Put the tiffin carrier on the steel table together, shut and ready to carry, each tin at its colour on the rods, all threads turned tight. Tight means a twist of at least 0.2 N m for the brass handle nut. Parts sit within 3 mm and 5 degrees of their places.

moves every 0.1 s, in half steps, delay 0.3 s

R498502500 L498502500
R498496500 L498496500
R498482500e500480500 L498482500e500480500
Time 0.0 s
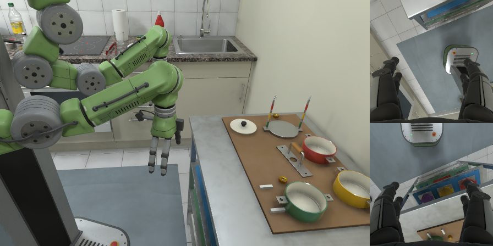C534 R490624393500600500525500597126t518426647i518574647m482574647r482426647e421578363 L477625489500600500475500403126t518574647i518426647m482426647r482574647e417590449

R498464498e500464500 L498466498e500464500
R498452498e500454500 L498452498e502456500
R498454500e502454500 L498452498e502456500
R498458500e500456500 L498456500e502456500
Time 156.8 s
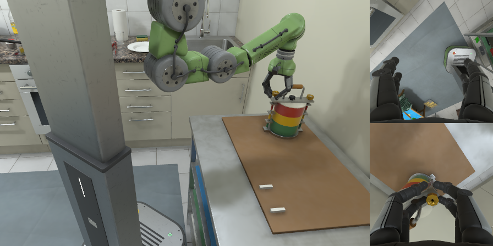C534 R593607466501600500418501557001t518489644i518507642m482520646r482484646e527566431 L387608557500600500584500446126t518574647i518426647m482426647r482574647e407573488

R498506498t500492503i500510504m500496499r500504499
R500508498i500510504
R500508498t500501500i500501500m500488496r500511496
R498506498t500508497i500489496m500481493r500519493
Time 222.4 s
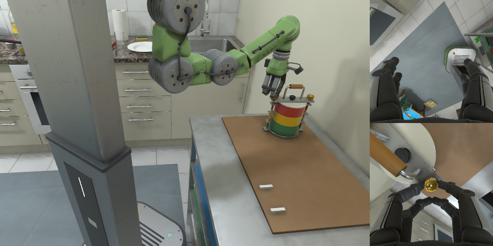C534 R593610474500600500423500436020t518482647i518518646m482508643r482495642e529569435 L387608557500600500584500446126t518574647i518426647m482426647r482574647e407572488

R498502498
hold
Rt500509497i500488496m500497499r500503499
Rt500503499i500496499m500499500r500501500
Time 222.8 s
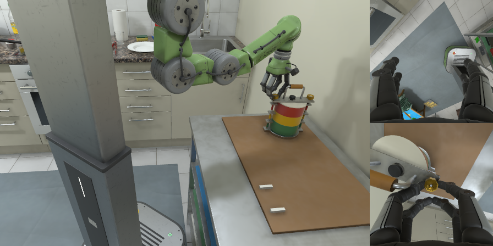C534 R594610474500600500410500457020t518482647i518518646m482508643r482495642e530570436 L387608557500600500584500446126t518574647i518426647m482426647r482574647e407572488

R498500498500492500500t500499500i500501500m500501500r500499500
R493500493500458500500t500499500i500501500m500501500r500499500
R489500489502420500500t500498500i500502500m500502500r500498500
R487502487502396500500t500498500i500502500m500503500r500497500
R490500483500384500500t500495500i500505500m500508501r500491501
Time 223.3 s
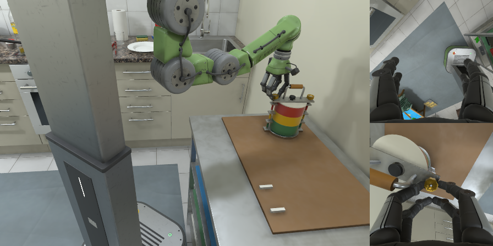C534 R593610474500600499413500451023t518480647i518520647m482509643r482494643e530569436 L387608557500600500584500446126t518574647i518426647m482426647r482574647e407572488

R494500481500382500500t500495499i500505499m500510502r500487502e487484489
R498502482500382500500t500498499i500503500m500510503r500488503e493498491
R502502482500386500500i500501500m500508502r500491502e495500491
R503502484500400500500i500499500m500505502r500494502e499500494
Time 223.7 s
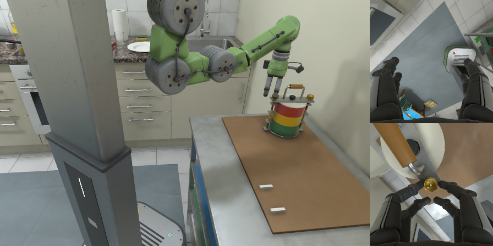C534 R591609471500600500482500402032t518475647i518524647m482515644r482486644e527565433 L387608557500600500584500446126t518574647i518426647m482426647r482574647e407572488

R501502490500440500500i500499500m500503501e498500496
R498502496500478500500e500500498
R500500498m500501500
Rt500501500
